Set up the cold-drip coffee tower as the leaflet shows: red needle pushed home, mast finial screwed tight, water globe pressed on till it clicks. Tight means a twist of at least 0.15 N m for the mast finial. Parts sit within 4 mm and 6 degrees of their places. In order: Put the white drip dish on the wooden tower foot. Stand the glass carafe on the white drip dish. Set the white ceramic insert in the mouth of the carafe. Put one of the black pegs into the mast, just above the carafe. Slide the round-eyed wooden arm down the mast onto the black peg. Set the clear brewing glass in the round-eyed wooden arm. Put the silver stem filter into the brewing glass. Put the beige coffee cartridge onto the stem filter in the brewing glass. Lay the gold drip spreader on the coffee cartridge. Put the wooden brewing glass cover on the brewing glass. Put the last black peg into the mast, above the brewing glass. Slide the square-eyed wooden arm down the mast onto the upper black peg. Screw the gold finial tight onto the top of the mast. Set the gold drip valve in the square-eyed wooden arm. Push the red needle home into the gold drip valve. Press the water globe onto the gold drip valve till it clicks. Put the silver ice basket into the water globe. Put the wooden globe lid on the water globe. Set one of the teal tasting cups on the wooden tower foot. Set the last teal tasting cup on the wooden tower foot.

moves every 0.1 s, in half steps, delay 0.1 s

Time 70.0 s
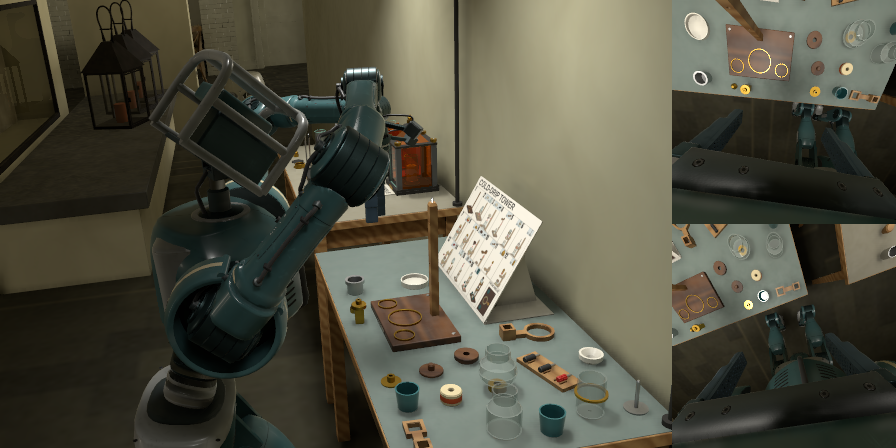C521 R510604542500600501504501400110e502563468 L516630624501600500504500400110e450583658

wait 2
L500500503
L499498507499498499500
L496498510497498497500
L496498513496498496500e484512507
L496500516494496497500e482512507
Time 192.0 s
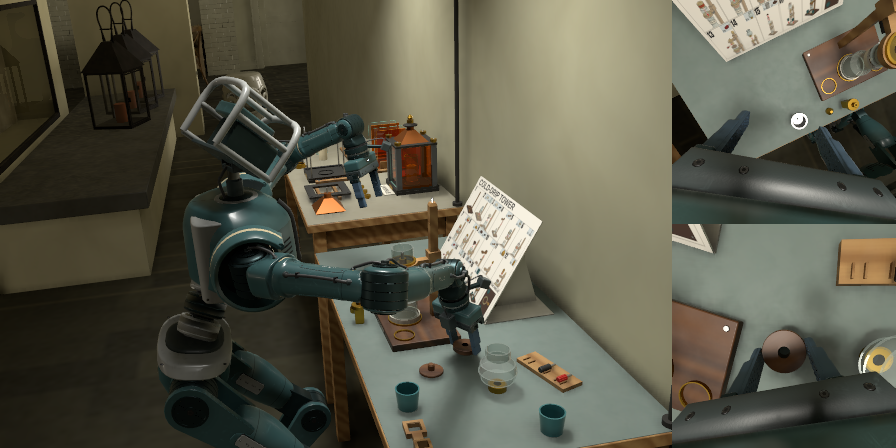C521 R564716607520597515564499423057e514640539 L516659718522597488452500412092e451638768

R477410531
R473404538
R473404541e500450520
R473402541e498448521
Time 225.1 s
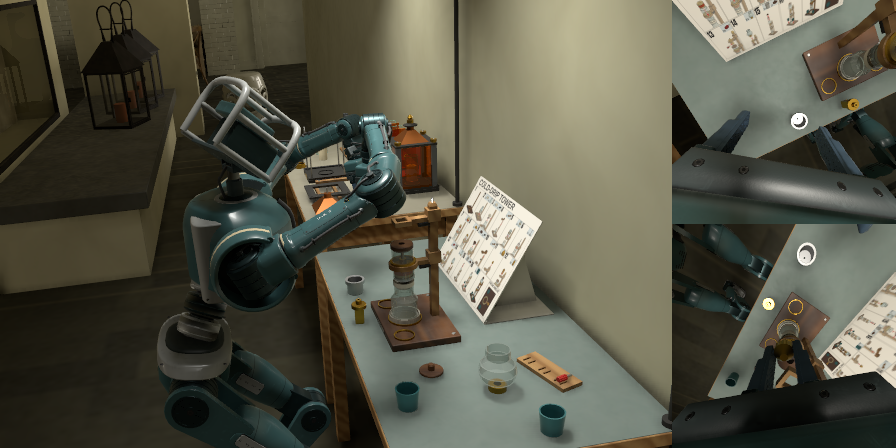C521 R521648663499600499558501582025e517611591 L516659718522597488452500412092e451638768

R589450480499502499500e483474514
R588450481e484482527
R586458482e488492537
R579470484e490502541
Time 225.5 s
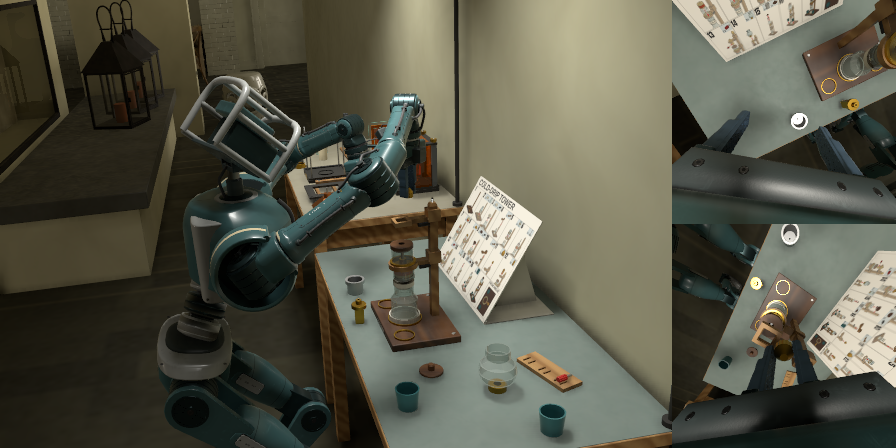C521 R540636658499600499558501581025e513606594 L516659718523597488452501412092e451638768

R557494489e497508528
R531514495e504512510
R513516499e504508499
Re501502499
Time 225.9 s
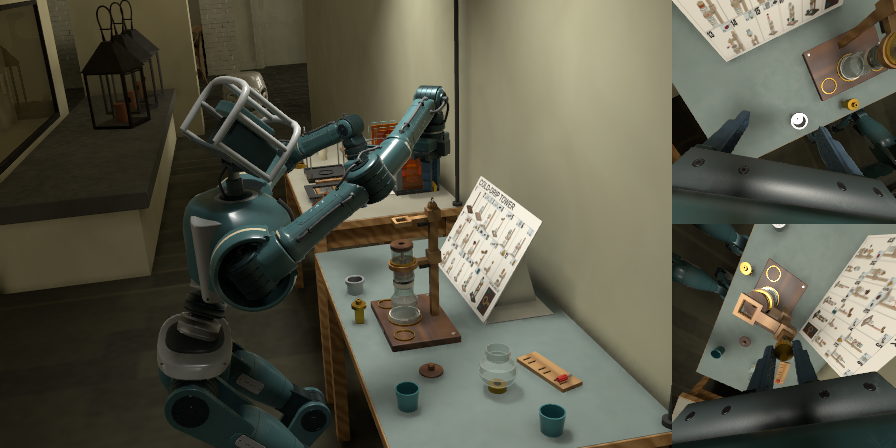C521 R552634656500600499558501581025e513608599 L516659718522597488452500412092e451638768

hold
hold
hold
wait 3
R499508501
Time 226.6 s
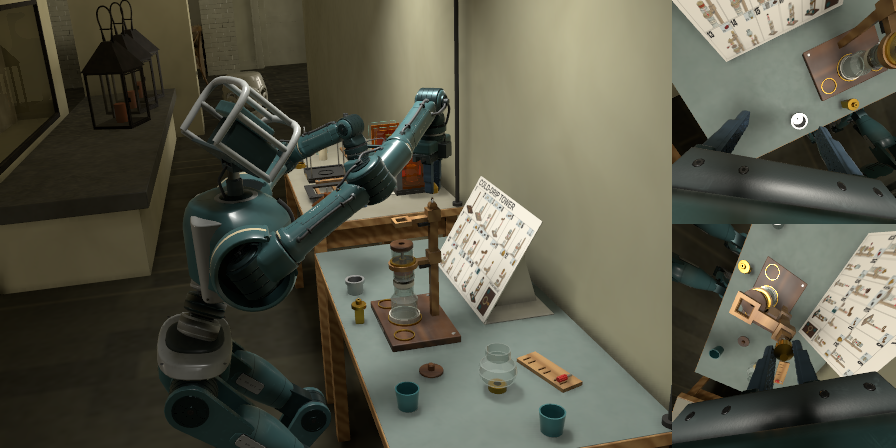C521 R553635656500600499558501581025e513608599 L516659718522597488452500412092e451638768

R497516500501500501500
R497518500
R499516501
R499516501
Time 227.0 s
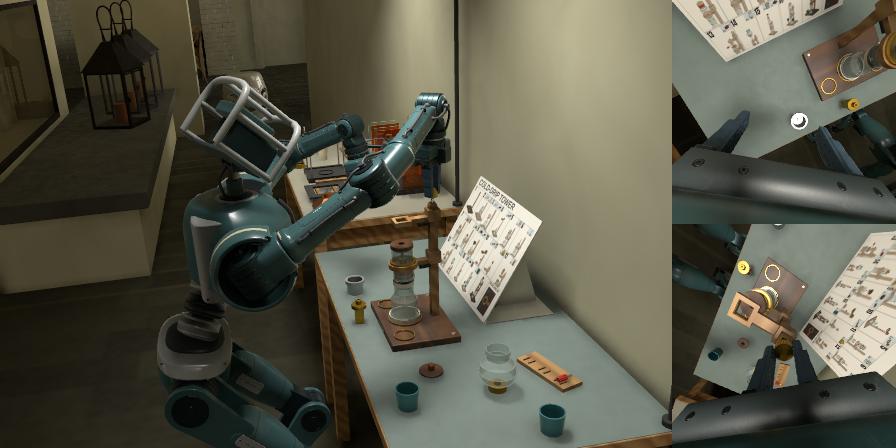C521 R552638656499600499558501581025e514609597 L516659718522597488452500412092e451638768

R500514500
R501508499
R500502500
hold
hold
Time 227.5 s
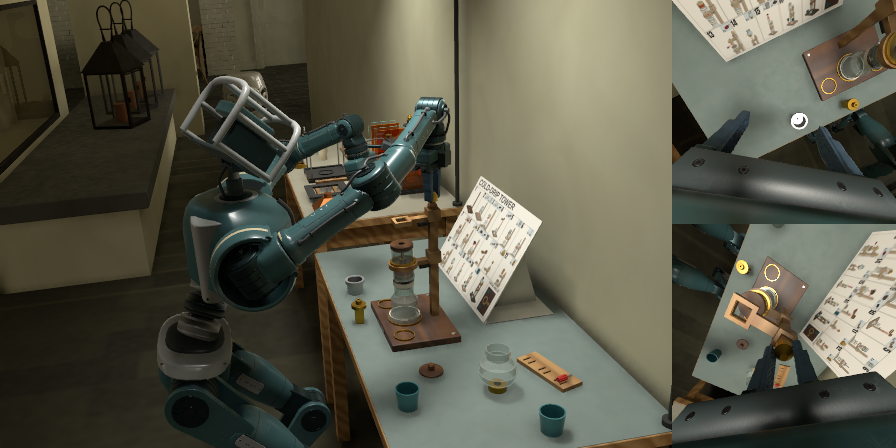C521 R552640656499600499558501581025e515610596 L516659718522597488452500412092e451638768

R500502500500528500500
R500502500500558500500
R500502500500584500500e496490501
R500502500499602501500
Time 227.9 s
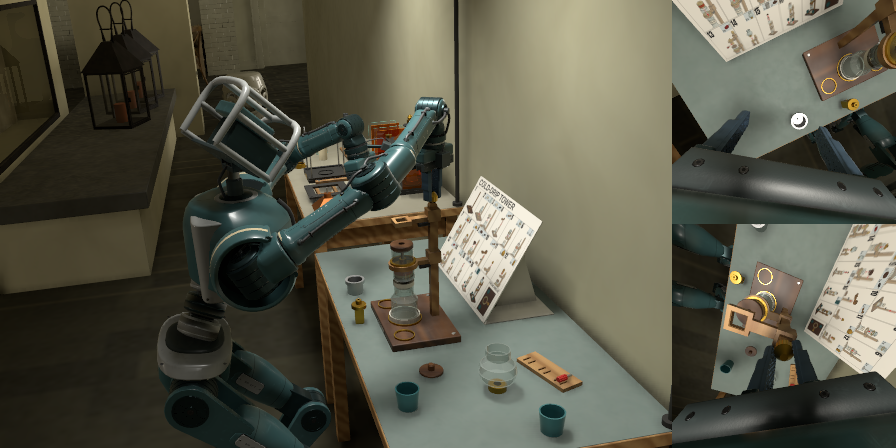C521 R552640656499600499578501562025e515610596 L516659718522597488452500412092e451638768

R500502500497610500500
R500502500497612500500e491488503
R500502500500612500500
R500504500500612500500
